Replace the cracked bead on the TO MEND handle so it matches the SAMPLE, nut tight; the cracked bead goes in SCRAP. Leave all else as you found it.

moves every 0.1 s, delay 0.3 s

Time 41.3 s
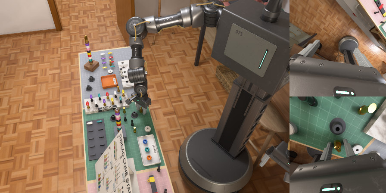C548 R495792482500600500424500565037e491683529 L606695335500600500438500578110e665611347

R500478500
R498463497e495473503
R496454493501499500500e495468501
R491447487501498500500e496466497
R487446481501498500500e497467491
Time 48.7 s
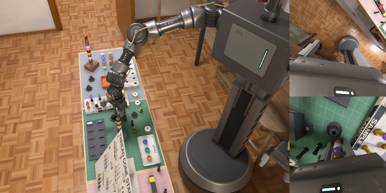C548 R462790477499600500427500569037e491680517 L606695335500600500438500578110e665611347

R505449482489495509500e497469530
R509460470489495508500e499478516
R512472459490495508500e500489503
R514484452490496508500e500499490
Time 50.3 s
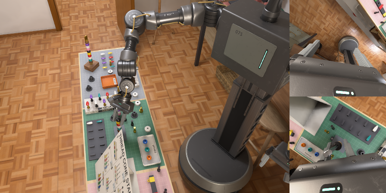C548 R465763440474588461417500555037e489670521 L605695335500600500438500578110e665611347

R500500500
hold
hold
hold
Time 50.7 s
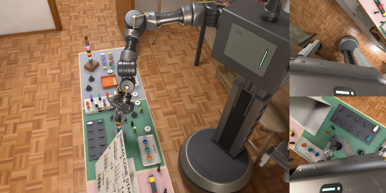C548 R465763440474588461417500555035e489670521 L606695335500600500438500578110e665611347

hold
hold
R500492500
R500483500
R500472500
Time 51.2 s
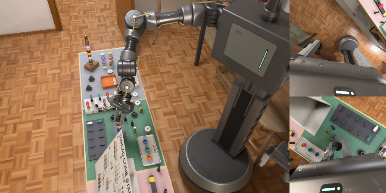C548 R465763440474588461417500555024e489670521 L606695335500600500438500578110e665611347

R500464500
R500456500
R500451500
R500451500e501469504
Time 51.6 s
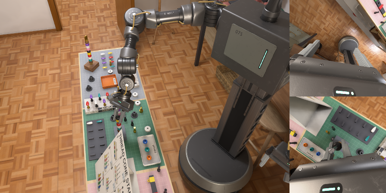C548 R465757440474588461417500555024e489666522 L605695335500600500438500578110e665611347

R500454500e502470504
R500462501e502476502
R501469501e502482503
R504478504500501500500e502486505
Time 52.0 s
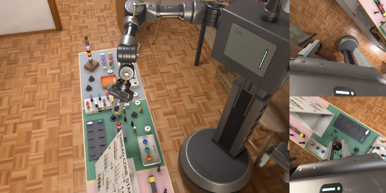C548 R465737440474588461417500555024e489653525 L606695335500600500438500578110e665611347

R508486507
R513501510500502500500
R517515513500503500500
R521531516500505499500
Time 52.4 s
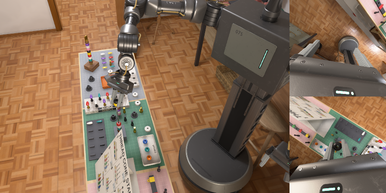C548 R466727440474588461417500556024e489648526 L606695335500600500438500578110e665611347

R523541519500506499500
R525547520500506500500
R525549520500506500500
R525550519500507500500e498530501
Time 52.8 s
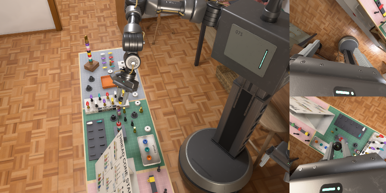C548 R472731445472588462419500559024e489650530 L606695335500600500438500578110e665611347

R524551518500507500500e499531499
R522553517500507500500e501533497
R518555515500507500500e502536496
R513555511500507500500e504538494
